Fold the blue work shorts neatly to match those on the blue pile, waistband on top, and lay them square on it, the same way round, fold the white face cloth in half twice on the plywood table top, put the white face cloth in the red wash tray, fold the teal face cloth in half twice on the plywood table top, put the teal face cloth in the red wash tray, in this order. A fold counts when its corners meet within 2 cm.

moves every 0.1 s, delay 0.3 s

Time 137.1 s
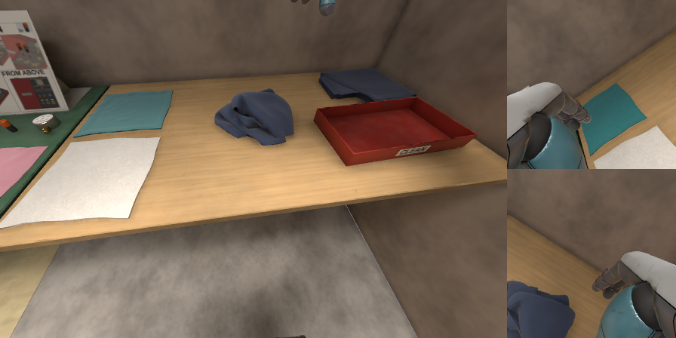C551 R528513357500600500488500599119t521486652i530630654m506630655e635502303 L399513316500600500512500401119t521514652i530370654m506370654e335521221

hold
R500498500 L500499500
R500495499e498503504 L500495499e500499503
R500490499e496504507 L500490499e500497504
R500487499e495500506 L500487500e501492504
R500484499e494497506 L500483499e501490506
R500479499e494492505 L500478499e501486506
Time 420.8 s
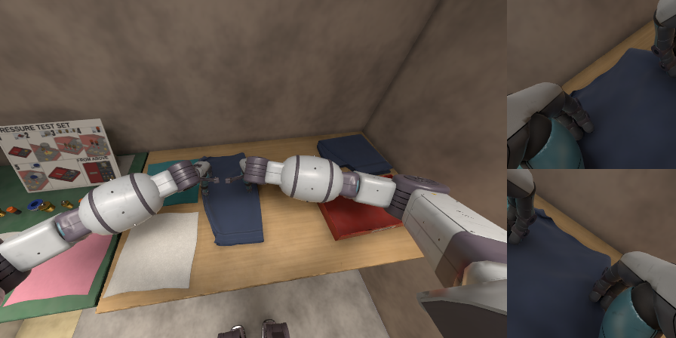C551 R496669371500600504483496599080t521508653i530608655m506609654e613608312 L451669367500600504507504400080t522492653i530392654m506391655e362605266

R500506500 L500506500
R500505500m500499500 L500504500
R500500500 L500500500
Lt500501500
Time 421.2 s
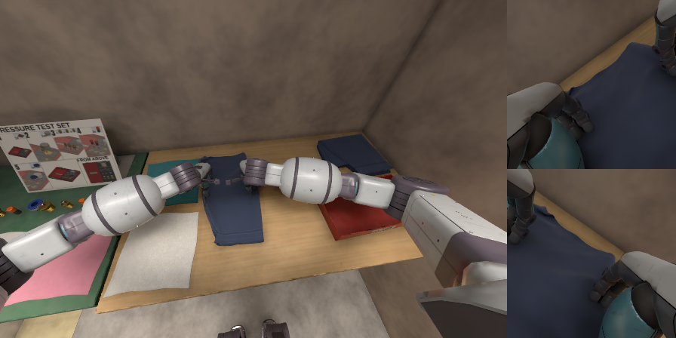C551 R496671371500600504483496598080t521508653i530608655m506609654e612608312 L451672367500600503508503400080t522492653i530392654m506391655e363606266

hold
Rt501500500
hold
hold
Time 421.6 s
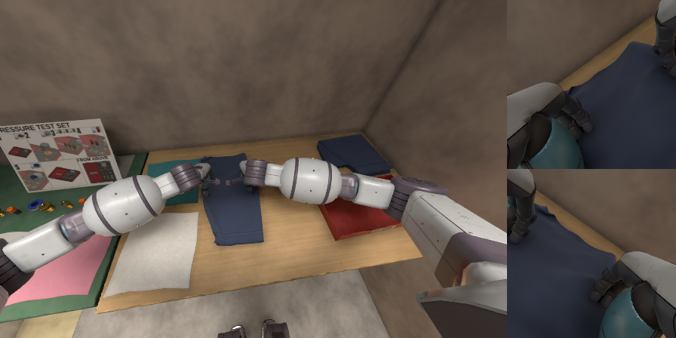C551 R496672371500600504483496598080t521508653i530608655m506608654e612609312 L451672367500600503508503400080t521492653i530392654m506391655e363607265

hold
L500501500
R500502500m500500501 L500502500
R500503500 L500503500
hold
R500502501
hold
Rm500499499 L500503501m500501500
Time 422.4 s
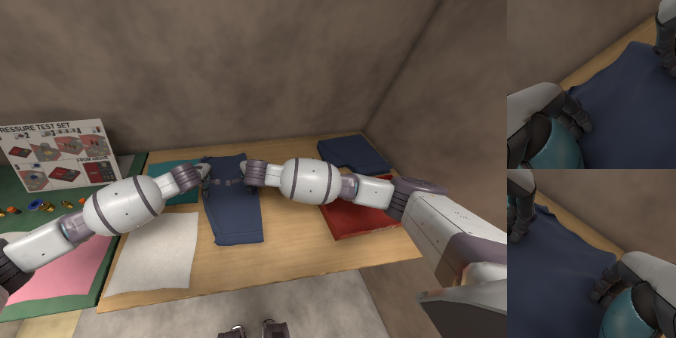C551 R496672371500600504483496598080t521508653i530608655m506608655e612609312 L451672367500600503508503400080t521492653i530392654m506391655e363607266

R500502500
Lt500501500
hold
Rt501501500i500499500m500499500 Li500502501m500501500
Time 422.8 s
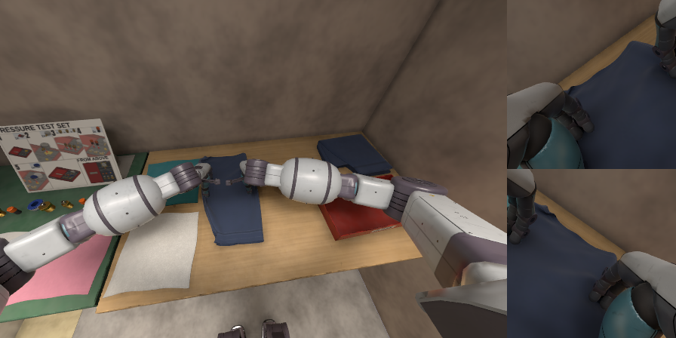C551 R496672372500600504483496598080t521508653i530608655m506608655e612609312 L451672367500600503508503400080t521492653i530392654m506392655e363607266

Rt500504500i500496500m500496500 Lt500496500i500505500m500504500
R500503501t500505500i500495500m500495500 Lt500495500i500505500m500505500
Rt500506500i500495500m500495500 Li500504500m500505500
Ri500495500m500495500 Lt501495500i500505500m500505500
R500503501i500495500m500495500 Lt501495500i500505500m500505500
Rt501506500i500495500m500495500 L499503501t501495500i500505500m500505500
